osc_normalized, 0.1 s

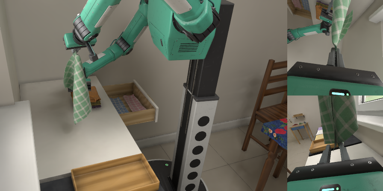R 488 -11 984, 2 100 -8, 100 -2 0, 26. L 501 48 1234, 20 -73 -65, 96 27 -2, 2. Base. Camera 524 1142 1633, -25 -84 -49, -97 25 7

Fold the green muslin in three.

[-0.006, 0.002, 0.001, -0.002, -0.012, 0.000, 0.60, 0.000, 0.000, 0.000, 0.000, 0.000, 0.000, 1.00, 0.000, 0.000, 0.000]
